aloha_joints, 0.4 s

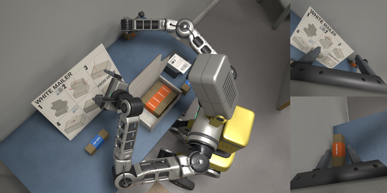R joints 108 29 -122 52 -103 90 125, 607 -416 101, 9 -64 -77, -95 16 -25, 53. L joints 97 35 -44 104 -114 93 72, 509 119 372, 79 -34 -51, -5 -87 49, 110. Torso joints 328. Base. Camera 213 449 1217, 13 -39 -91, -92 -39 3
[1.695, 0.611, -0.773, 1.819, -1.982, 1.620, 1.253, 1.00, 1.877, 0.504, -2.130, 0.915, -1.796, 1.563, 2.183, 0.48, 0.328, 0.000, 0.000, 0.000]

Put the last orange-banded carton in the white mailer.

[1.695, 0.611, -0.772, 1.819, -1.981, 1.620, 1.253, 1.00, 1.804, 0.427, -2.106, 0.646, -1.768, 1.557, 2.192, 0.48, 0.328, 0.000, 0.000, 0.000]
